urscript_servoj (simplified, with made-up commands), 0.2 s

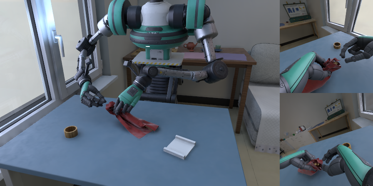R joints -8 56 -16 114 97 -17 18, 439 -156 91, 10 88 -46, 99 -11 0, 9, tips 15 35 124, 24 59 126, 7 59 125, -10 41 66, -21 39 59. L joints 31 23 -54 107 22 -58 60, 445 -78 60, -9 -48 -87, -99 17 1, 1, tips 14 -37 126, 24 -54 127, 7 -53 126, -10 -41 58, -21 -41 53. Torso joints 263. Base. Camera 1180 264 478, -88 -29 -39, -30 95 -3
right: servoj([-0.1373, 0.9822, -0.2793, 1.9897, 1.7001, -0.2997, 0.3103])
right: rq_move(232)
right: set_thumb([0.015, 0.035, 0.124])
right: set_index([0.024, 0.059, 0.126])
right: set_middle([0.007, 0.059, 0.125])
right: set_ring([-0.010, 0.041, 0.066])
right: set_little([-0.021, 0.039, 0.059])
left: servoj([0.5388, 0.4022, -0.9379, 1.8709, 0.3872, -1.0118, 1.0480])
left: rq_move(251)
left: set_thumb([0.014, -0.037, 0.126])
left: set_index([0.024, -0.054, 0.127])
left: set_middle([0.007, -0.053, 0.126])
left: set_ring([-0.010, -0.041, 0.058])
left: set_little([-0.021, -0.041, 0.053])
set_torso([0.263])
set_base([0.000, 0.000, 0.0000])

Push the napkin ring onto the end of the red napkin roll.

right: servoj([-0.1074, 0.9814, -0.2988, 1.9816, 1.6796, -0.3016, 0.3377])
right: rq_move(218)
right: set_thumb([0.015, 0.031, 0.124])
right: set_index([0.024, 0.063, 0.125])
right: set_middle([0.007, 0.063, 0.125])
left: rq_move(255)
left: set_thumb([0.016, -0.056, 0.120])
left: set_index([0.022, -0.046, 0.123])
left: set_middle([0.006, -0.045, 0.123])
left: set_ring([-0.010, -0.042, 0.057])
left: set_little([-0.021, -0.042, 0.051])
set_base([0.000, 0.000, -0.0001])
